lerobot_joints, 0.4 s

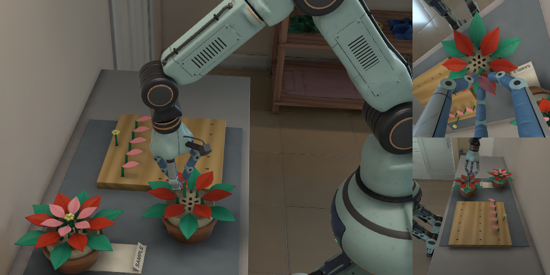R joints -11 22 101 -6 58 -16, 431 70 175, -15 -9 -98, 85 50 -17, 23, tips 0 -15 147, 19 12 147, -18 10 147. Torso joints 254. Base. Camera 318 1021 976, 5 -81 -59, -100 -7 2
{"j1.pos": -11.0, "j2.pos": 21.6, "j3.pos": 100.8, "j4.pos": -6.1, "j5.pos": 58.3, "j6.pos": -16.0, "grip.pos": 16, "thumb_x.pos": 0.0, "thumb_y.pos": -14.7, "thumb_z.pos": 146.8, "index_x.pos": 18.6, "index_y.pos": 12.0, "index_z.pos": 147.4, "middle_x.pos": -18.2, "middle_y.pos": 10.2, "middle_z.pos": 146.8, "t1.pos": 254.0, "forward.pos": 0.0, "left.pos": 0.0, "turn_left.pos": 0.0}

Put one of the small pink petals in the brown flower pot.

{"j1.pos": -11.3, "j2.pos": 22.1, "j3.pos": 101.3, "j4.pos": -6.2, "j5.pos": 57.2, "j6.pos": -16.7, "grip.pos": 6, "thumb_x.pos": 0.0, "thumb_y.pos": -14.5, "thumb_z.pos": 146.7, "index_x.pos": 14.8, "index_y.pos": 11.5, "index_z.pos": 146.3, "middle_x.pos": -14.8, "middle_y.pos": 10.0, "middle_z.pos": 145.8, "t1.pos": 254.0, "forward.pos": 0.1, "left.pos": 0.0, "turn_left.pos": 0.0}
